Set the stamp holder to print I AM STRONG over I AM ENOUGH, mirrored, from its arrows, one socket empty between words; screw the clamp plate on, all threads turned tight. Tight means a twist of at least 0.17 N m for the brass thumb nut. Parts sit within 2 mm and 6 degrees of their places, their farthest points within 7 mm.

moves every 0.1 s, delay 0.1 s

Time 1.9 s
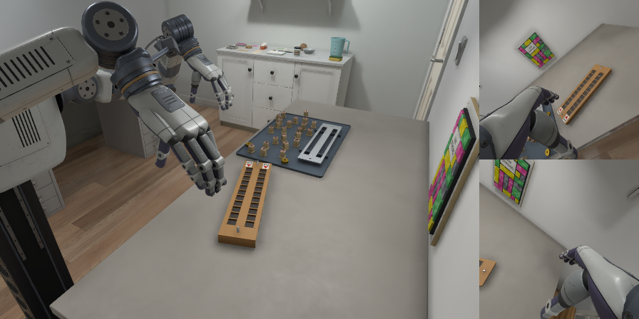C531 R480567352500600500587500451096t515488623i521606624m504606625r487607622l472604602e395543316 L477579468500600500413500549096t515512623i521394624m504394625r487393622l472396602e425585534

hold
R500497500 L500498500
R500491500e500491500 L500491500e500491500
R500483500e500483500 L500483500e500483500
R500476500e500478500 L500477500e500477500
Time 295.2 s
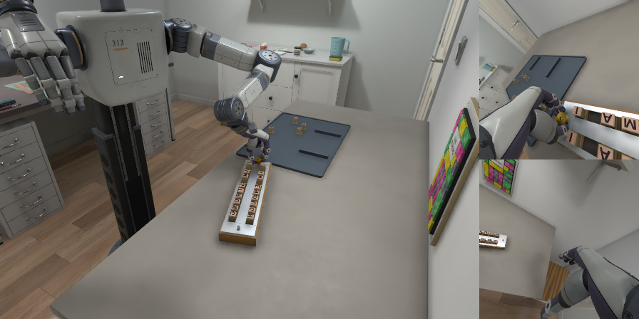C531 R423545378500600500573500431096t515488623i521606624m504606625r487607622l472604602e332536389 L517632476500600500416500446021t515472625i524435626m506436626r490460566l479461559e526567536

Lt501481494i498512496m499508496r500500497l500500497
Lt501483495l501500497
Lt502481493i499512496m500508496r500500497l501499497
Lm500508497r500500497
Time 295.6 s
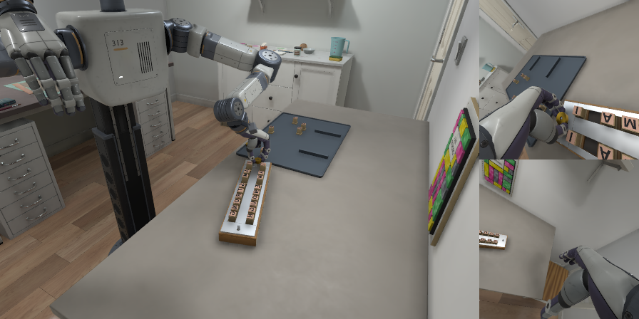C531 R423545378500600500573500431096t515488623i521606624m504606625r487607622l472604602e332536389 L517632476500600500415500447018t515470624i524436625m506437624r490460562l479460556e526567536

Lt502480493i498512496m500508497l500500498
Lr500500497l500500498
hold
L500499500500501500500r500499497l500499498
L500499500500508500500
L500499500500516500500
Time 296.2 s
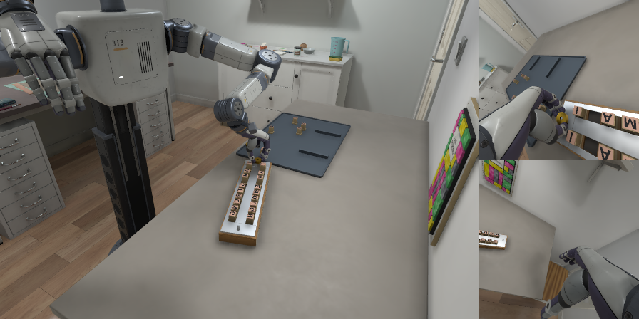C531 R423545378500600500573500431096t515488623i521606624m504606625r487607622l472604602e332536389 L517632476500600500415500448018t515470624i523436625m506437625r491459558l479460553e526567537

L500499500500519500500r499499498l500499498e505488511
L500500500500520500500
L500499500500520500500
L500499500500520500500
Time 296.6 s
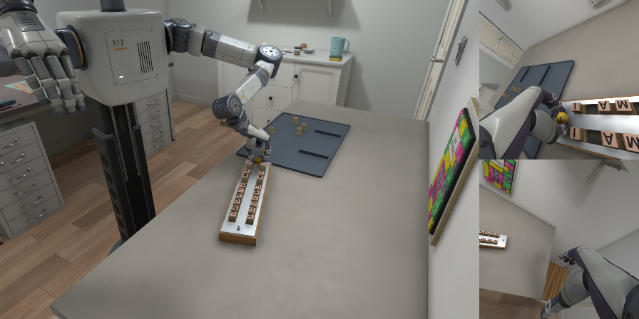C531 R423545378500600500573500431096t515488623i521606624m504606625r487607622l472604602e332536389 L517632476500600500403500474018t515470624i523436625m506437625r490458556l478459551e528563541

L500500500500520500500
L500499501499520500500
L500499501499520500500
L500499500500520500500e502489516
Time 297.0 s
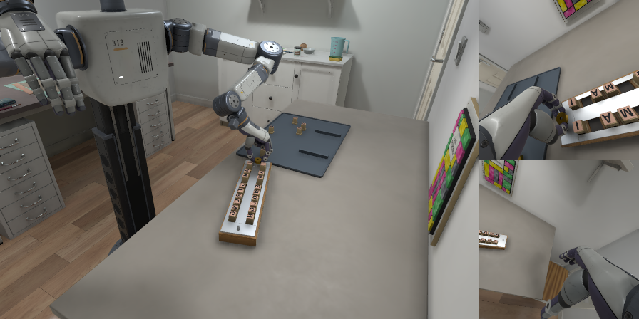C531 R423545378500600500573500431096t515488623i521606624m504606625r487607622l472604602e332536389 L517632476500600500400500504018t515470624i523436625m506437625r490458556l478458551e529560549

L499499500500519500500r500499500
L499499500500519500500
L500499500500520500500
L500499500500519500500
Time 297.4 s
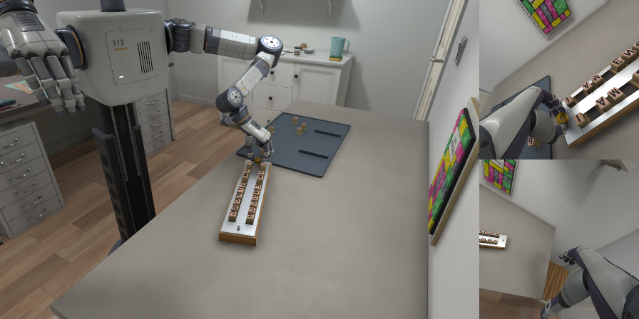C531 R423545378500600500573500431096t515488623i521606624m504606625r487607622l472604602e332536389 L517632476500600500405500532018t515470624i523436625m506437625r490458556l478458551e529557556

L500499501500511500500
hold
hold
Lt502485496i499510498m500506498
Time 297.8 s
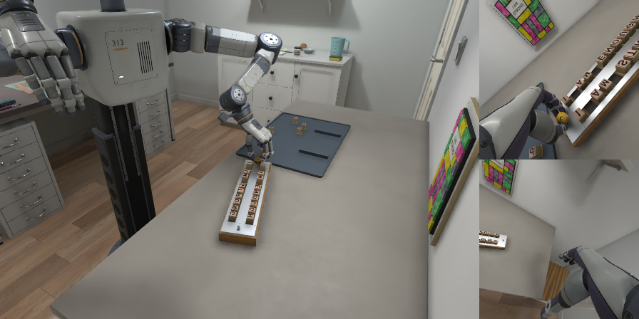C531 R423545378500600500573500431096t515488623i521606624m504606625r487607622l472604602e332536389 L517632476500600500411500545018t515470624i523436625m506437625r490457556l478458551e529556558

L500500500499497500500t501495499i500503499m500502499
L499500500500490500500t500501500i500499500m500499500
L499500500500480500500t500503500i500497500m500497500e501506480
L500500500500464501500t500504500i499496500m500496500
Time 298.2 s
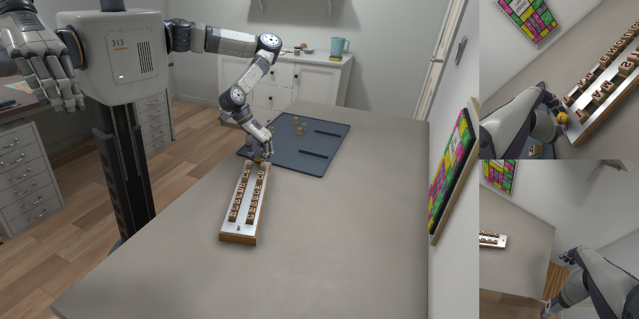C531 R423545378500600500573500431096t515488623i521606624m504606625r487607622l472604602e332536389 L517632476500600500407500536021t515471624i524434626m506436625r490457556l478458551e529557555

L501500499500450500500e497519457
L500501499501443500500t500502500
L499500499501445500500t500495500i501506499m500504500r500502510l501502509e492521461
L499500500501465500500t500495500i501506499
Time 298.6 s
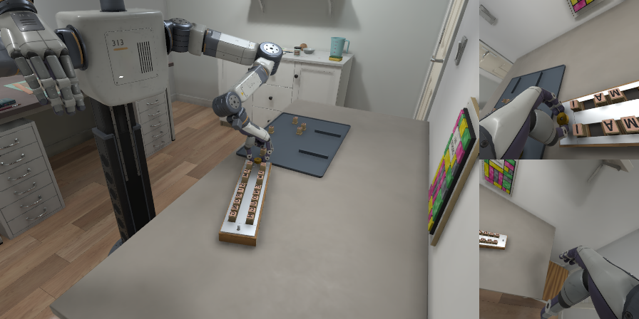C531 R423545378500600500573500431096t515488623i521606624m504606625r487607622l472604602e332536389 L517632476500600499406499465028t515474624i523431626m506432625r490458556l478459551e527566538

Li501505500m500505500
L500500501500498500500t501496499i500501500m500502499
Lt502484495i499506498m499506497r500500498l500500498
Lt503474490i498511496m499511495r500500497
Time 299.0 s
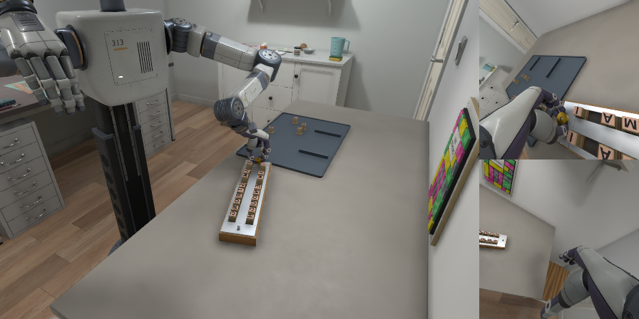C531 R423545378500600500573500431096t515488623i521606624m504606625r487607622l472604602e332536389 L517632476500600500416500446021t515472624i524436625m506436625r490459566l479461560e526567536

Lt503471488i498513495m499512494r500500497l501500497
Lt504472489i497514495m500512495r500500497l501500497
Lt503480494i498511497m500509497r500500497
Lt503481494i498510497m500508497r500500497l500500498
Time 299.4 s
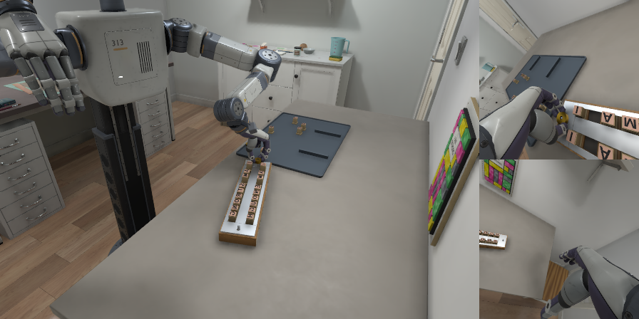C531 R423545378500600500573500431096t515488623i521606624m504606625r487607622l472604602e332536389 L517632476500600500415500447017t514469624i524436625m506437624r490460562l479461556e526567536

L500500500r500499497l500500498
L500500500500501500500l500500498
L500500500500508500500r500499497l500499498
L500500500500516500500
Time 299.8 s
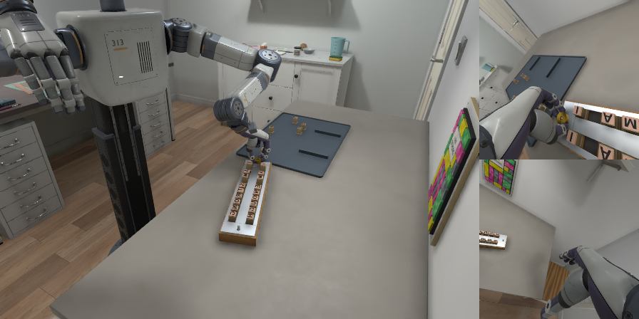C531 R423545378500600500573500431096t515488623i521606624m504606625r487607622l472604602e332536389 L517632476500600500414500448018t515470624i524436625m506437624r490459558l479460553e527567537

L500500500500519500500
L500500500500520500500r500499499l500499499
L500500500500520500500e504489512
L500500500500520500500
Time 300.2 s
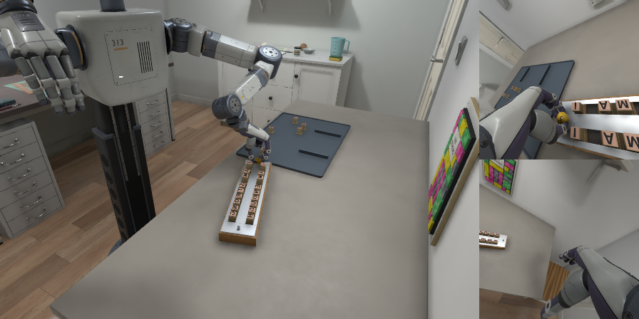C531 R423545378500600500573500431096t515488623i521606624m504606625r487607622l472604602e332536389 L517632476500600500403500474018t516470624i524436625m506438624r490458556l478459552e528563542

L500500500500520500500
L500500500500520500500
L500500500500520500500
L500500500500520500500
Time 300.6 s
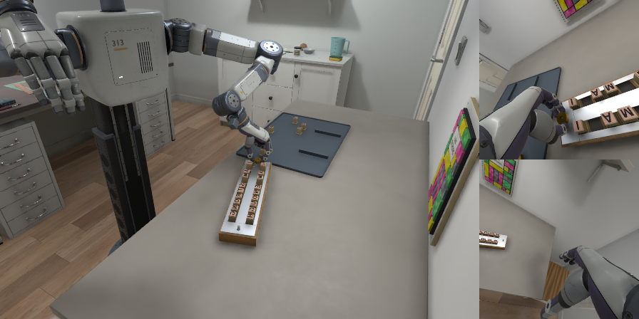C531 R423545378500600500573500431096t515488623i521606624m504606625r487607622l472604602e332536389 L517632476500600500400500504018t516470624i523436625m506438624r490458556l478459551e529560548

L500500500500520500500
L500500500500519500500t500481494r499499499e501490517
L500500500499519501500
L500500500499518501500
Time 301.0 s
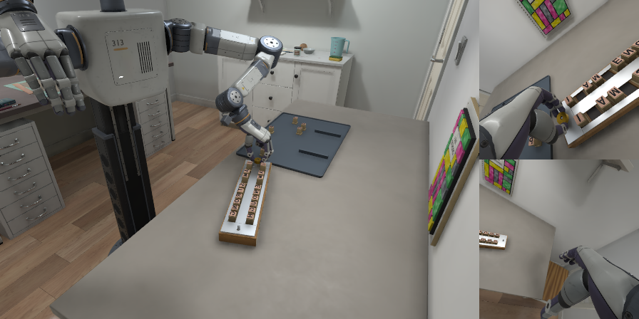C531 R423545378500600500573500431096t515488623i521606624m504606625r487607622l472604602e332536389 L517632476500600500405500532018t515469624i524436625m506438624r490457556l478459551e529556556

L500500500500512500500
hold
hold
hold
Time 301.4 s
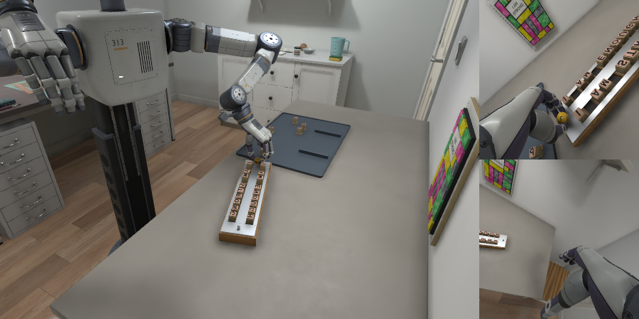C531 R423545378500600500573500431096t515488623i521606624m504606625r487607622l472604602e332536389 L517632476500600500411500545018t515469624i523436625m506437624r490457556l478459551e529556559

hold
hold
L499501500
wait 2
L499500500500499500500t501484495i499509497m500506498
L499500500500497500500t500495498i500503499m500502499
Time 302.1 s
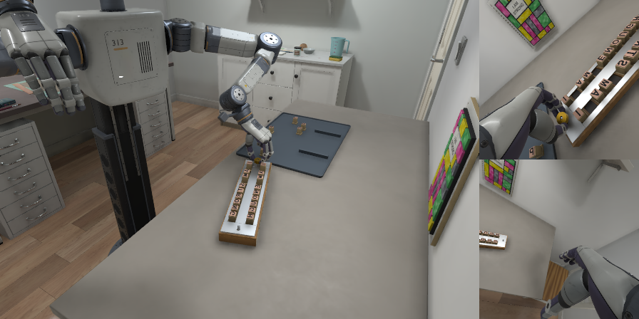C531 R423545378500600500573500431096t515488623i521606624m504606625r487607622l472604602e332536389 L517632476500600500411500545018t515469624i524436625m506437625r490457556l478459551e529556558

L499500499500490500500t500501500i500499500m500499500
L500500499500481500500t500503500i500497500m500497500e501505480
L500500499500464500500t500504500i499496500m500496500
L500500499500450500500e497520458
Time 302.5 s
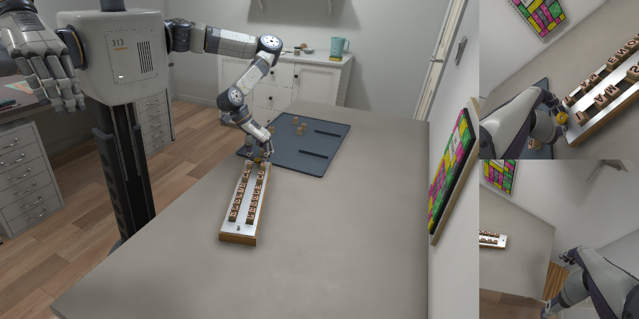C531 R423545378500600500573500431096t515488623i521606624m504606625r487607622l472604602e332536389 L517632476500600499401500516025t514473624i524433625m506433625r490457556l478459551e529559551

L500500499500443500500t501503500i500499500r500501501l500500501
L500500499501445500500t501496500i500504500m500504500r500503510l501502508e492521462
L500500500501465500500t501496500
L500500500501487500500i500504500m500504500
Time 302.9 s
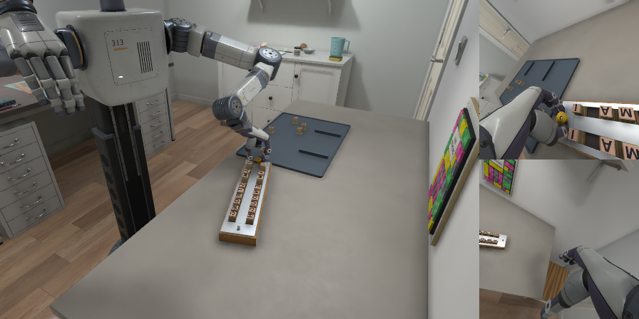C531 R423545378500600500573500431096t515488623i521606624m504606625r487607622l472604602e332536389 L517632475500600499415500448023t515472624i523434625m506434625r490460564l479461558e526567536

L500500501t500497500i500504500m500499500l500500502
Lt500496499i500502499m500503499
L500500500500500500500t501484496i499507498m500508497r500499498l500500498
Lt502480493i499509497m500510496r500500497
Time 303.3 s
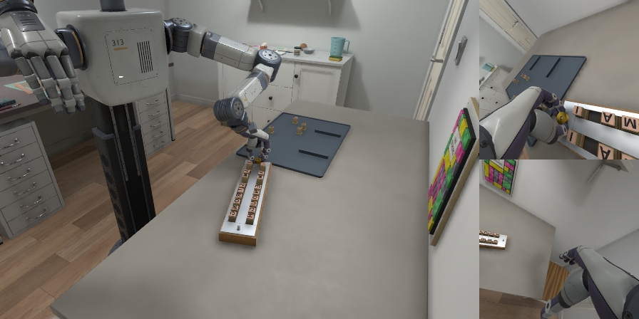C531 R423545378500600500573500431096t515488623i521606624m504606625r487607622l472604602e332536389 L517632476500600500416500447020t516470624i524435625m506435625r490460565l478461559e526567536

Ll501499497
Li498510497m500510496r500500497
Lr500500497l501499498
Ll500500498
Lt501481494r500499497l500500498
hold
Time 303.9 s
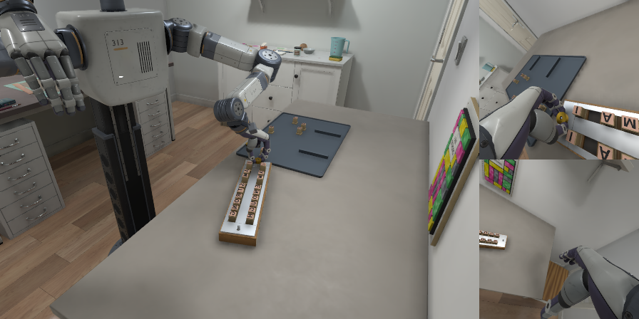C531 R423545378500600500573500431096t515488623i521606624m504606625r487607622l472604602e332536389 L517632475500600500416500446018t516469623i523436625m507436625r490460560l479460555e526567536

L500500501500501500500r500499497l500499498
L500500501500508500500
L500500500500516500500
L500500500500519500500i499510497r500499499l500499498
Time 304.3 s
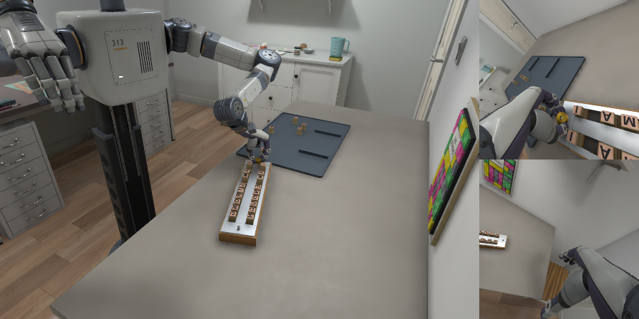C531 R423545378500600500573500431096t515488623i521606624m504606625r487607622l472604602e332536389 L517632476500600500412500453018t516469624i523436625m507436625r490459557l478459552e527566538

L500500501500520500500t501479493m499510496
L500500501500520500500r500499499
L500500500500520500500t501478492i498511497m499511496r500499499e504489513
L500500500500520500500t501475490i498513496m500512495
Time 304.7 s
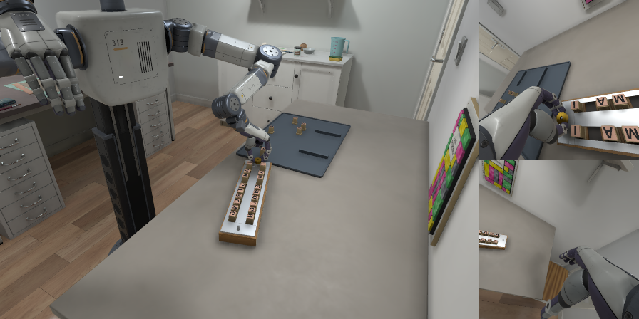C531 R423545378500600500573500431096t515488623i521606624m504606625r487607622l472604602e332536389 L517632476500600500402500481018t516469624i524436625m506436625r490458556l478458551e528563543

L500500501500520500500t501474490m500513495
L500500501499520500500
L500500500499520500500
L500500500500520500500t502473489i497514495m499514494
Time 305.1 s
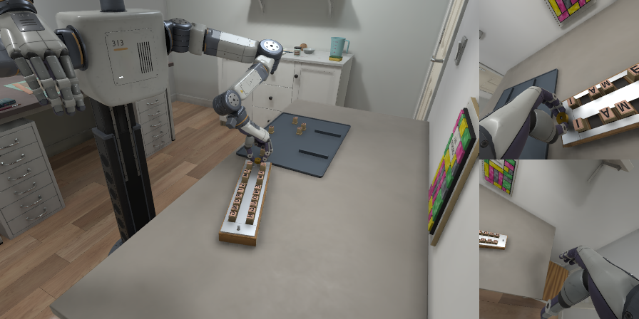C531 R423545378500600500573500431096t515488623i521606624m504606625r487607622l472604602e332536389 L517632476500600500401500511018t516469624i524437625m506436625r490457556l478458551e529559550

L500500500500520500500e501490518
L500500500500520500500
L500500501500518500500
L500500501500511500500
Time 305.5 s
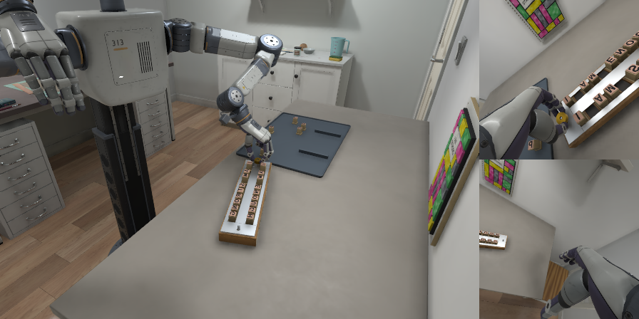C531 R423545378500600500573500431096t515488623i521606624m504606625r487607622l472604602e332536389 L517632476500600500408500539017t516469624i523436625m505436625r490457556l478458551e529556557

hold
hold
Lt501479493i499511497m500510496
L500500500500497500500t500493498i500504499m500504499
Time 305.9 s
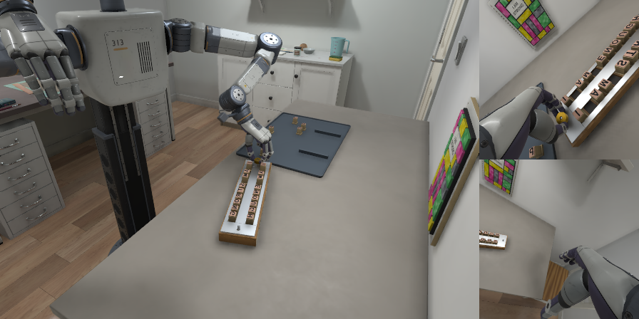C531 R423545378500600500573500431096t515488623i521606624m504606625r487607622l472604602e332536389 L517632476500600500411500545018t516469624i523436625m505436625r490457556l478458551e529556558

L500500500500490500500t500501500i500499500m500499500
L500500500500480501500t500503500i499497500m500497500e501505482
L500500500500464501500t500504500i499495500m500495500
L500500499500450500500e497519457
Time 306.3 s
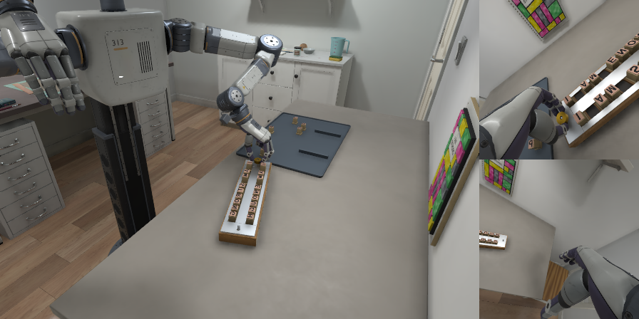C531 R423545378500600500573500431096t515488623i521606624m504606625r487607622l472604602e332536389 L517632476499600500401499516025t516472624i523433625m506433625r490457556l478458551e529559551

L500501499500443500500m500498500
L500500499501445500500t499496500i501505500m501505500r500503510l501503509e492522462
L499500500501466500500i501505500m501505500
L499499500501487499500i501505500m501505500r500501508
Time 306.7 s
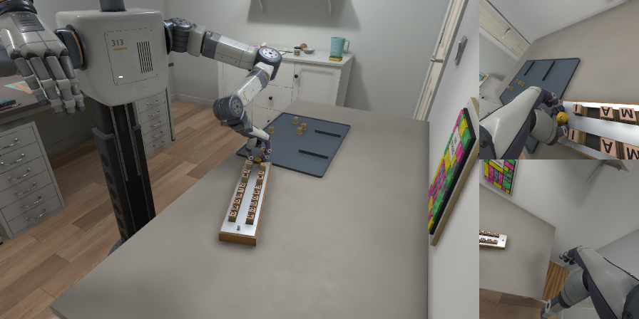C531 R423545378500600500573500431096t515488623i521606624m504606625r487607622l472604602e332536389 L517632475500600499415499448022t515471624i524434626m506434626r490460564l479461558e526567537

L500500500t500501501i500501500m500501500
L500500500t501490497i499506498m499506497r500500499l500500499
Lt502478492i498511496m499511495r500500497l501500497
Lt503471488i498515495m499514494
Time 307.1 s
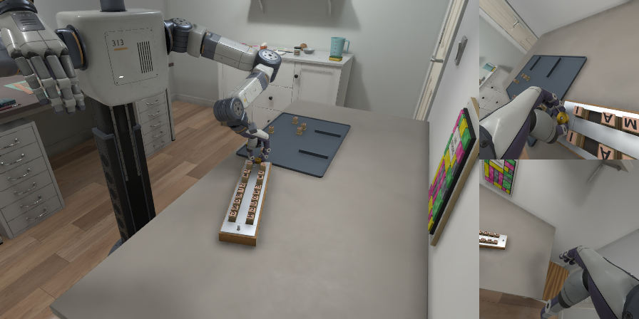C531 R423545378500600500573500431096t515488623i521606624m504606625r487607622l472604602e332536389 L517632476500600500416500446019t515469624i524436625m506436625r490460564l479461558e526567536

Lr500500497l501499497
Li497515495m500513495r500500497
Lt503473489i497515495l500500498
Lr500500497l500500498
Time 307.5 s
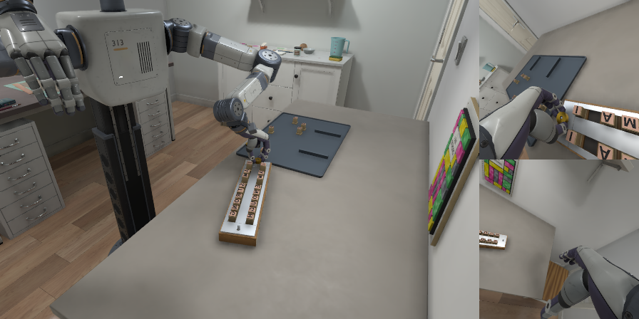C531 R423545378500600500573500431096t515488623i521606624m504606625r487607622l472604602e332536389 L517632476500600500416500446017t515468624i524436625m506437625r490460561l479460555e526567536

hold
Lr500499497l500499498
hold
L501499500
Lr499499499l500499498
hold
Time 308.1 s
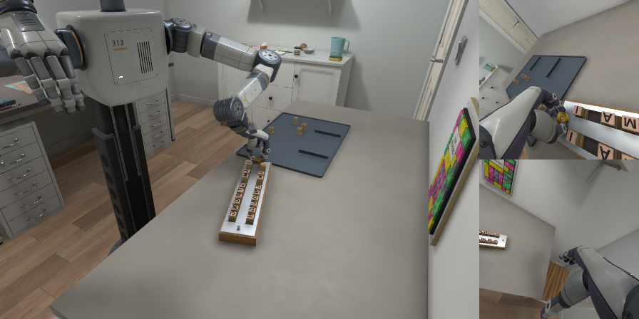C531 R423545378500600500573500431096t515488623i521606624m504606625r487607622l472604602e332536389 L517632476500600500416500446017t515468624i524436625m506437625r490459557l478459551e526567536

hold
L500499500500508500500r500499499
L500499500500516500500
L500499501500520500500
L500499501500521500500
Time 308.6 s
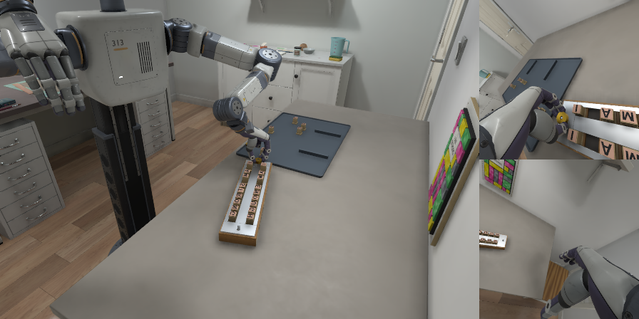C531 R423545378500600500573500431096t515488623i521606624m504606625r487607622l472604602e332536389 L517632476500600500409500459017t515468624i524436625m506437625r490458556l478458551e527565539

L500499500500520500500
L500499500500520500500e504489514
L499499500499520501500
L499499500500520501500
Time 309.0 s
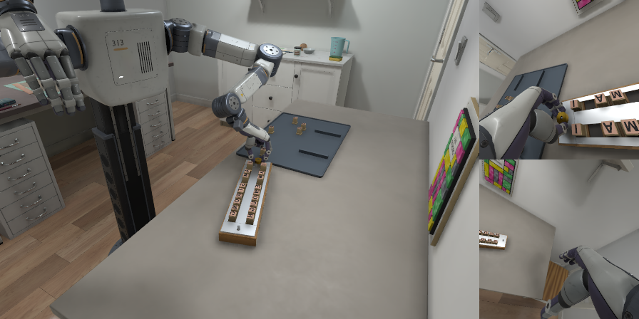C531 R423545378500600500573500431096t515488623i521606624m504606625r487607622l472604602e332536389 L517632476500600500401500489017t516468624i524436625m506437625r490458556l478458551e528562545

L499499500500519500500
L500499500500520500500
L500499500499520500500e501490518
L499499500499520500500
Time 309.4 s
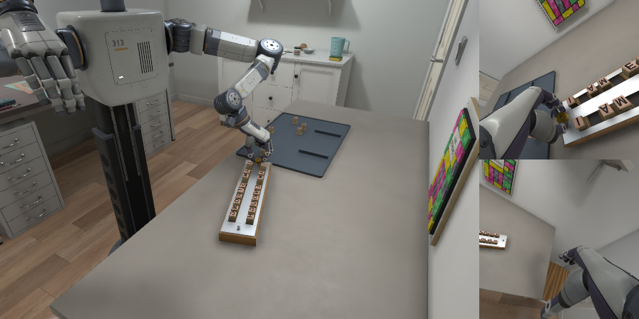C531 R423545378500600500573500431096t515488623i521606624m504606625r487607622l472604602e332536389 L517632476500600500402500518017t516468624i524436625m506437625r490458556l478458551e529558552

L499499500500520500500
L500499500500519500500
L500499500500511500500
hold
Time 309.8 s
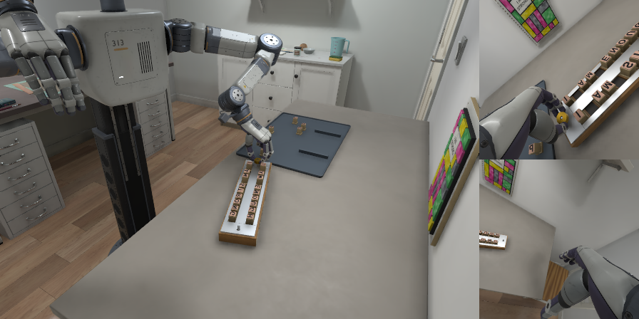C531 R423545378500600500573500431096t515488623i521606624m504606625r487607622l472604602e332536389 L517632476500600500410500544017t516468624i524436625m506437625r490458556l478458551e529556558

hold
Lt501479492i498512496m500509496r500499500
L500499500500497500500t500493498i499504499m500503499r500499500
L500499500500490500500t500501500i500499500m500499500r500501500
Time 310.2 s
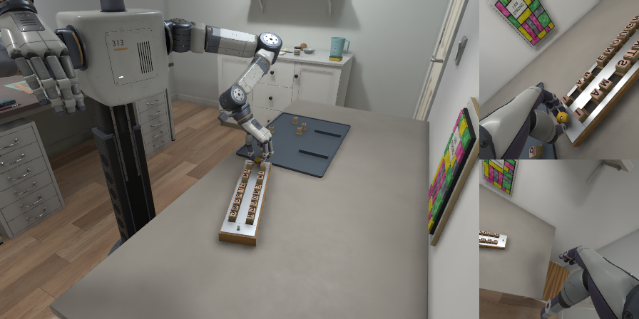C531 R423545378500600500573500431096t515488623i521606624m504606625r487607622l472604602e332536389 L517632476500600500410500544018t515469624i525436625m506436625r490457556l478458551e529556558

L500499499500480500500t500503500i500497500m500497500r500501500e501506481
L500500499500464500500t501504500i500495500m500495500
L500500499500450500500t501506500i499494500m500494500r500501504l500501503e498517457
L499501500500443500500t500505500i499497500m500497500
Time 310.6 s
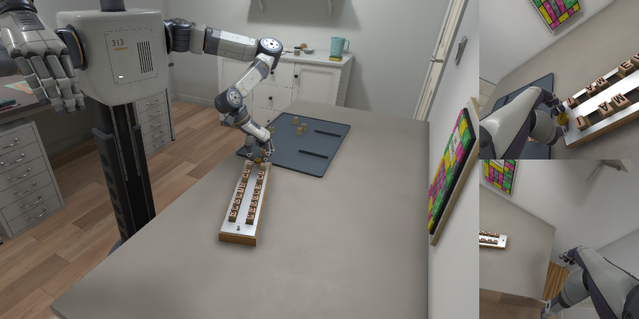C531 R423545378500600500573500431096t515488623i521606624m504606625r487607622l472604602e332536389 L517632476500600499400500495028t516474624i524431625m506431625r490459557l478459551e529561546

L500500499501446500500t499496500i499505500m500505500r500501509l501502508e492521463
L499501500501466500500t499495500i500505500m500505500
L499500501501487500500i500505500m500505500
Lt500497500i500505500m501500500
